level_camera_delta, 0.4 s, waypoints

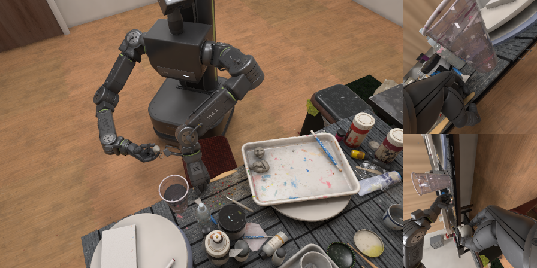R -248 841 608, 88 -47 10, 43 69 -58, 11, tips 13 27 104, 12 63 106, 5 37 54, -9 36 47, -19 35 43. L -84 862 447, 0 100 0, -32 0 95, 13, tips 14 -21 91, 14 -58 91, 5 -37 63, -8 -34 55, -18 -33 50. Camera 859, -6 78 62, 100 8 0

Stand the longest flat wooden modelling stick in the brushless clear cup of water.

R500501500500500500489t501508498i501491499m500500501r500500500l500500500 L500504501500500500494t501495500i500503502m500500500r500500499l500500500
